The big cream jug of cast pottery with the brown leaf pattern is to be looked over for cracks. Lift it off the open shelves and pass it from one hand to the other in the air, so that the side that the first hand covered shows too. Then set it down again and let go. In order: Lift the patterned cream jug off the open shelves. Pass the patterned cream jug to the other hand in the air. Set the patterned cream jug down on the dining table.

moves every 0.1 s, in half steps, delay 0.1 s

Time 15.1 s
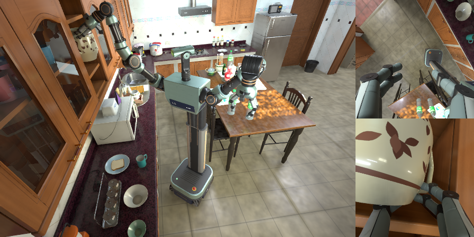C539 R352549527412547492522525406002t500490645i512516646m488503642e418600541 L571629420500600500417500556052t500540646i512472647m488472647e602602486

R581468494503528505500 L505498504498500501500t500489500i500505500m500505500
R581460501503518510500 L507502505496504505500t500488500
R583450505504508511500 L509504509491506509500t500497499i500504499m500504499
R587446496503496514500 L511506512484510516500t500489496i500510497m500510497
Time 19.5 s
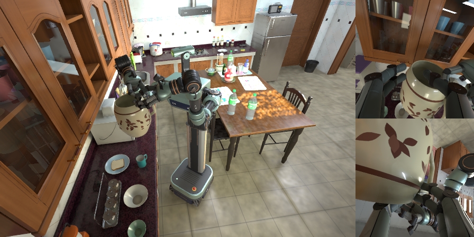C539 R450607428546547425575526561002t500490645i512516646m488503642e431654499 L453594404404527498493482598034t500526645i512475646m488475646e522651435

R499494507496502502500 L500496512
Ri500471485m500493496
R501494506496500502500 L502496508
R501494506
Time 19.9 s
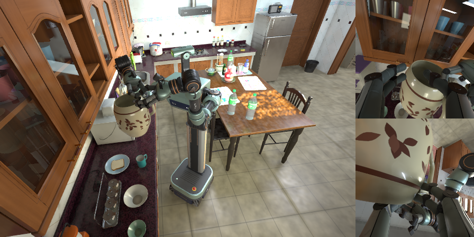C539 R450607428545547424575526561002t500490645i512516646m488503641e431654499 L453594405404527498493482598034t500526645i512475646m488475646e521651435

hold
R501494506496500502500 L499498507
L489498506497500499500
L474500503496500497500
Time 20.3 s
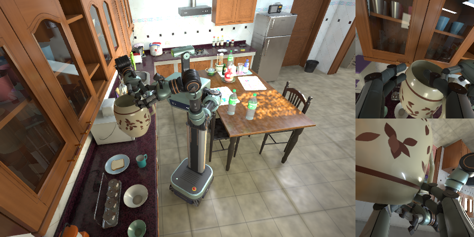C539 R450607428545546424575526561002t500490645i512516646m488503641e431655499 L451594405404527498493483598034t500526645i512475646m488475646e521651436

L456504499497500495500
L443506497497500490500
L441510496499500485500
L443516497498500480500
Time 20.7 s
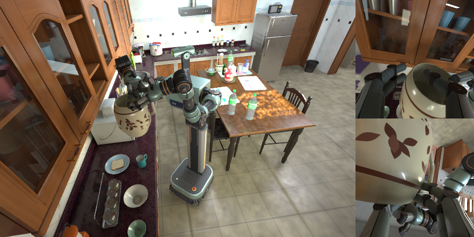C539 R450607428545546424575526561002t500490645i512516646m488503641e431655499 L441596403406534498492485599034t500526645i512475646m488475646e515645440

L462526501498498480500
L483534502499498485500
L499536503501500490500
L505532502502500495500
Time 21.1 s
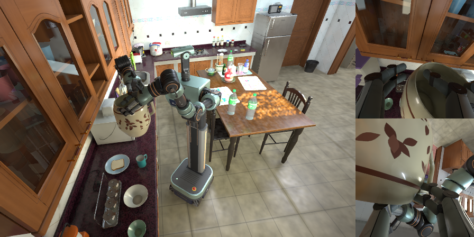C539 R450607429545546424575526561002t500490645i512516646m488503641e431655499 L436604402411545498490486599034t500526645i512475646m488475646e512643442

L506522503
L506516506499500498500
L504508507
hold
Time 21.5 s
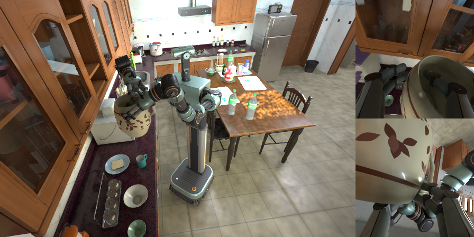C539 R450607428545546424575526561002t500490645i512516646m488503641e431655499 L436608401411546497490486599034t500526645i512475646m488475646e511647441

hold
hold
hold
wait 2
L503496505
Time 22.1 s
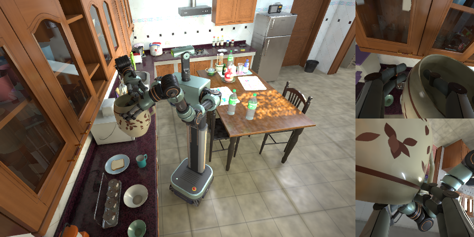C539 R450607428545546424575526561002t500490645i512516646m488503641e431655499 L436608401411546497490486599034t500526645i512475646m488475646e511647441

hold
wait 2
L503498505t500496500i500504500m500504500
hold
Rm500494497 Lt500496500i500504500m500504500
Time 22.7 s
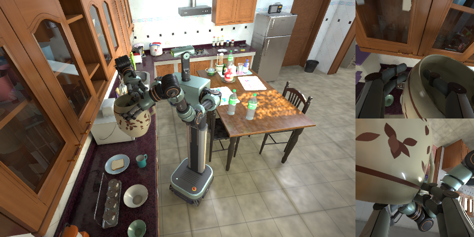C539 R450607428545546424575526561002t500490645i512516646m488503641e431655499 L437608401411546497490486599028t500523645i512478646m488478646e512647441

Lt500496500i500504500m500504500
Lt500496500i500504500m500504500
Lt500496500i500504500m500499500
Lt500496500i500504500m500499500
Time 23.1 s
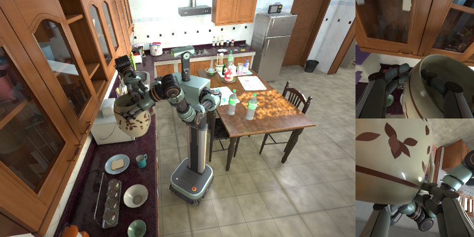C539 R450607428545546424575526561002t500490645i512516646m488503641e431655499 L437608401411546497490486599020t500518645i512483646m488479647e512647441

Lt500496501i500504501
Lt500496500i500504500
Lt500496500i500505500
Lt500495500i500506500
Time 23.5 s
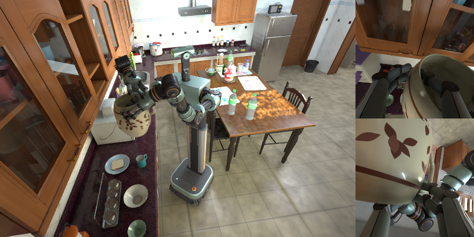C539 R450607428545546424575526561002t500490645i512516646m488503641e431655499 L437608401411546497490486599014t500514645i512487647m488479647e512647441

Li500505500
Lt500496500i500505500
Lt500501500i500506500
Lt500493497i500505498m500506499
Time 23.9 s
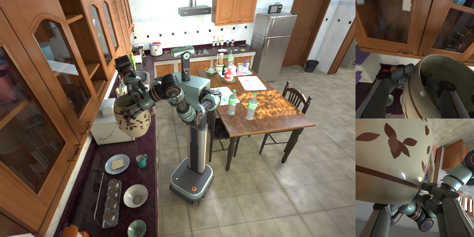C539 R450607428545546424575526561002t500490645i512516646m488503641e431655499 L437608401411546497490486599008t500511646i512493647m488478647e512647441

Lt500487493i500508495m500511496
Lt500485493i500509495m500512496
Lt500484491i500511494m500514495
Lt500481490i500513493m500517494
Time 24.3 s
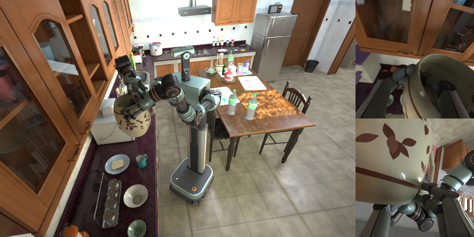C539 R450607428545546424575526561002t500490645i512516646m488503641e431654499 L437608401411546497490487599003t500507644i512495645m488480646e512647441

Lt500479488i500515492m500519493
Lt500477487i500517491m500521492
R501498506498500501500t500516492i500482492m500496499 L501496506503500501500t500475484i500519489m500523490
Rt500503499i500497499m500499500 L501496506505500502500m500524490
R501498506498500501500t500499500i500501500m500501500 L503496505510498501500
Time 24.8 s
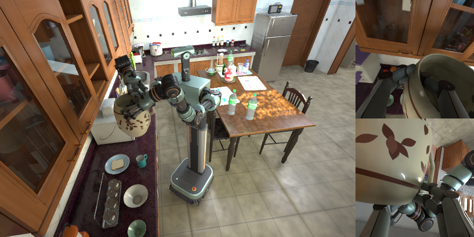C539 R450607428546546424575526561003t500489645i512516646m488503642e431655499 L437608401411546498490485598002t500507644i512496645m488480646e512647441

Rt500498500i500502500m500503500 L503496505513498502500
Rt500497499i500503500m500504500 L501494506513500502500
Rt500492499i500506500m500508501 L501494506513500502500
R501494506497500499500t500485499i500514500m500516503 L501494506510498501500
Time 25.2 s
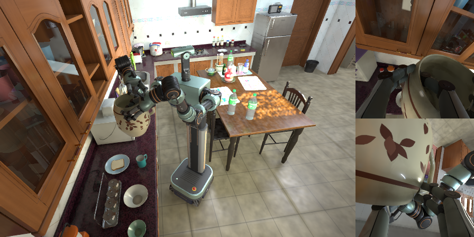C539 R450607428546546424575526561012t500484645i512520646m488507642e431655499 L437608401411545502491477597002t500507644i512496645m488480646e513646441

R501484506494500497500t500486500i500515500m500516504
R497470511489500492500t500493500i500512500m500513503 L502492508
R491456521483500489500i500507500m500508502
R481452540480500488500i500498501 L502492508503500501500i500517491m500526489
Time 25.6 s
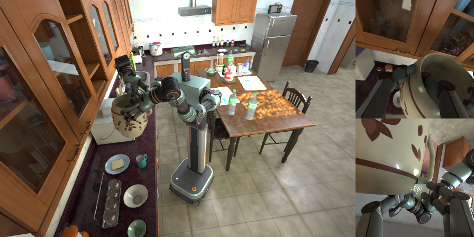C539 R449601430548538420576527559040t500472645i512535646m488523646e429655500 L437608401411545502490476596002t500507644i512496644m488480646e513646441

R467464564486500492500i500493501
R456474581493500495500i500491500
R455486584t500501501
R459492575
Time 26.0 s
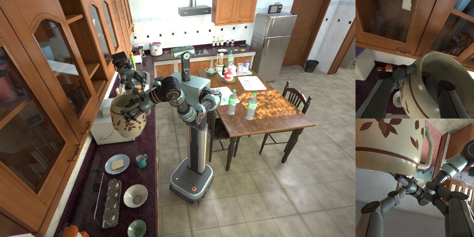C539 R441596444549530418578528556037t500472645i512527647m488525646e419656504 L436608401411545502490476596002t500507644i512496644m488480646e513646441

R469494560m500501500
R483496539
R495498521
L506496503
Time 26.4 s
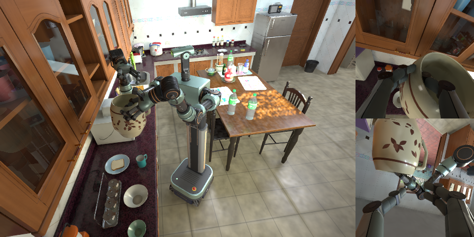C539 R435595452549530418578528556036t500473646i512526646m488526646e412656508 L436608402411545502490476597002t500507644i512496644m488480646e513646441

hold
hold
hold
hold
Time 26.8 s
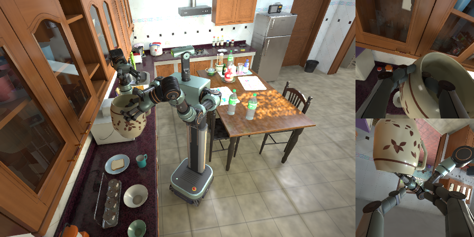C539 R436595452549530418578528557036t500473646i512526646m488526646e412656508 L436608401411545502490476596002t500507644i512496644m488480646e513646441

R500496509498500501500
Li500516492
hold
hold
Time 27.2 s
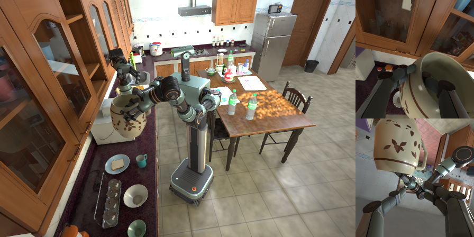C539 R435595453549530418577528557036t500473646i512526646m488526646e411656508 L436608401411545502490476597002t500507644i512496645m488480646e513646441

R503496505 L505492504
R503484505e500488500 L504482507e500480500
R503468505e500470500 L504464507e501464502
R503454505e500458500 L504450507e501450502
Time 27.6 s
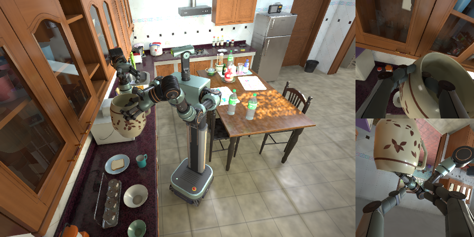C539 R435592452549530418577528557036t500473646i512526646m488526646e411653508 L436605401411545502490476596002t500507644i512496645m488480646e513643441

R504454507e500458500 L507446508e503444501
R504462507e500466500 L506456506504500500500e502454499
R503476505 L505472504
L502490504505500502500
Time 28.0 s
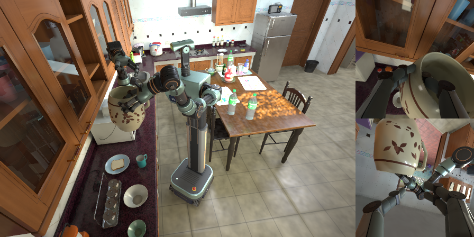C539 R436584453549530418577529556036t500473646i512526646m488526646e411645508 L437596402411545502490475596002t500507644i512496645m488480646e513634441

L502498504
Li500515493m500526488
hold
hold
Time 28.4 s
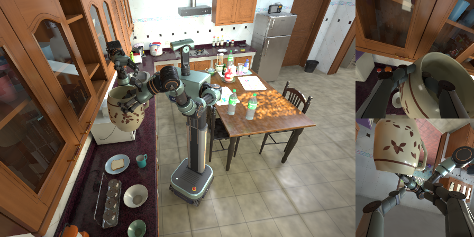C539 R435584452549530418577528557036t500473646i512526646m488526646e411645508 L436597401411545503490475596002t500507644i512496645m488480646e513635441

L511502508504502500500
L519518506505504497500
R502498504 L530538500506508494500
L538554495505510493500
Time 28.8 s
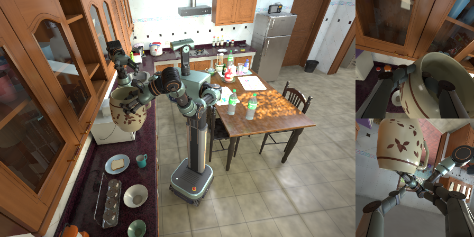C539 R435584453549530418577528556036t500473646i512526646m488526646e411645508 L440603401412547507493473596002t500507644i512496645m488480646e514638439

L549570494505512493500
L557580496505514493500
L560584497506516494500
L562588500504516495500
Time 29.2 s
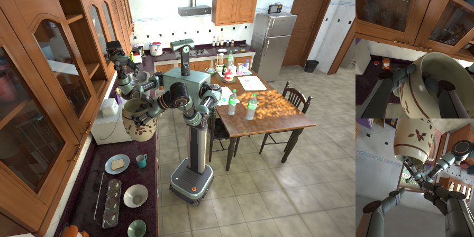C539 R435584452549530418577528557036t500473646i512526646m488526646e411645508 L452622399416551516501472596002t500507644i512496645m488480646e521652435

L563588502504516498500
L561584503504514498500
L561586503504514498500
L562584505502514499500
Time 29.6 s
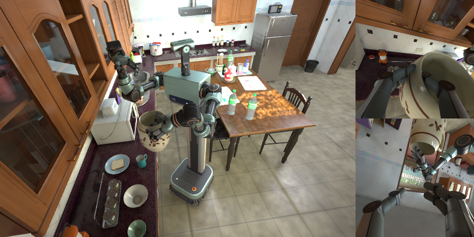C539 R436584453549530418577528557036t500473646i512526646m488526646e411645508 L463639399418552523510473596002t500507644i512496645m488480646e532669433

L564586508503516501500
L563584511504516500500
L564580513504514498500
L566582516502514499500
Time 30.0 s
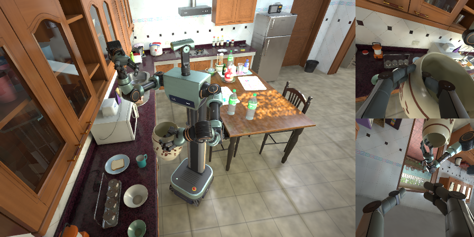C539 R436584452549530418577528557036t500473646i512526646m488526646e411645508 L476658400421552532520473594002t500507644i512496645m488480646e547683435

L565582519503514501500
L566584521504514500500
L566582521504512498500
L567578522502512499500
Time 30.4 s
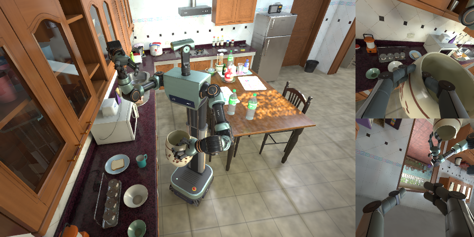C539 R436584452549530418577528557036t500473646i512526646m488526646e411645508 L490677404424552539529473592002t500507644i512496645m488480646e564692440

L568578524502512499500
R499498507 L567578527504512498500
L569578530504512498500
L569576530504512498500
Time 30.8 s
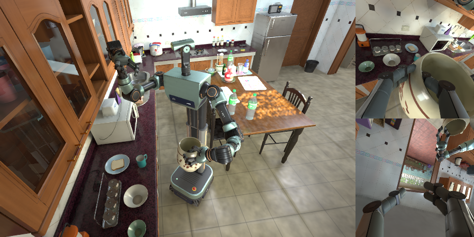C539 R436584452549530418577528557036t500473646i512526646m488526646e411645508 L504695408427551545537474589002t500507644i512496645m488480646e581696448

L570576532502512499500
L569574535502512499500
L570572537504510498500
L570570537503510496500
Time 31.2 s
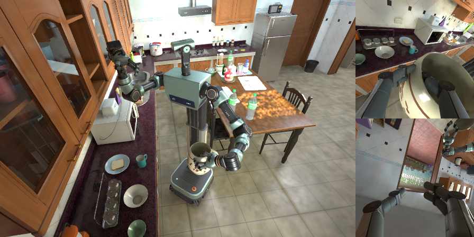C539 R436584452549530418577528557036t500473646i512526646m488526646e411645508 L521714416431551552545474586002t500507644i512496645m488480645e596695456

L571568538501510497500i500514494m500527488
L573570542502510499500
L571566543504508498500
L573566546503508496500
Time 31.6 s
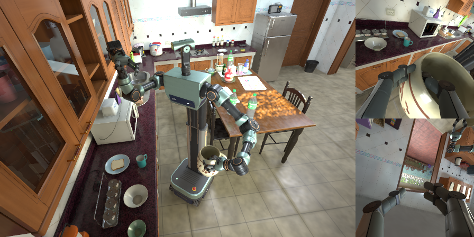C539 R436584452549530418577528557036t500473646i512526646m488526646e411645508 L537730424434551556550475583002t500507644i512496645m488480645e607691463

L573562546503508496500
L574560548503508496500
L575558553502508499500
L574556555502508499500
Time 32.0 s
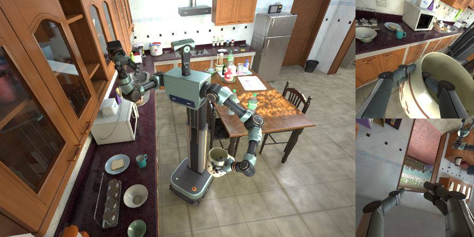C539 R436584452549530418577528557036t500473646i512526646m488526646e411645508 L552744433437551559555475580002t500507644i512496645m488480645e614685468

L575554557503506496500
L576552559503506496500
L576548559
L578546562503504496500
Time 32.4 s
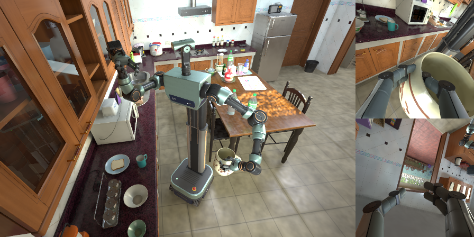C539 R436584452549530418577528557036t500473646i512526646m488526646e411645508 L567755443439551561557475578002t500507644i512496645m488480645e619681473

L577542565503504496500
L573538567502504499500
L575536571502504499500
L574532573503504496500
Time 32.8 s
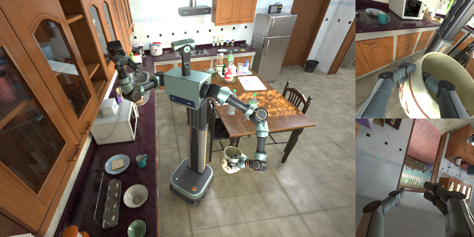C539 R436584452549530418577528557036t500473646i512526646m488526646e411645508 L583765457440551562559476577002t500507644i512496645m488480645e622680478

L576528577
L575524578503502496500
L572522577
L572520581
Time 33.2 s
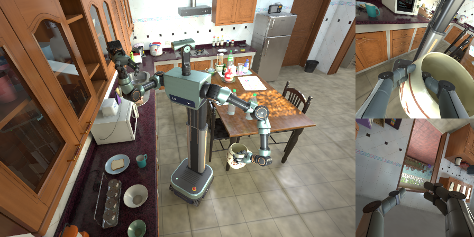C539 R436584453549530418577528557036t500473646i512526646m488526646e411645508 L601773475441551563560476576002t500507644i512496645m488480645e625679484

L571516584502502499500
L569512585
L566508587
L566506591
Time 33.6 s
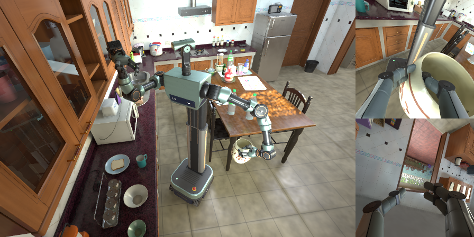C539 R436584453549530418577528557036t500473646i512526646m488526646e411645508 L614776490441551563561477576002t500507644i512496645m488480645e627680492

L563502593
L560500593
L558498594503502496500
L556498597
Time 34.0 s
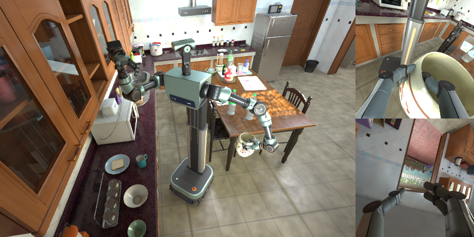C539 R436584453549530418577529557036t500473646i512526646m488526646e411645508 L629778513442551563561476576002t500507644i512496645m488480645e628681501

L550496600
L544494601
L541494603504502498500
L537494605
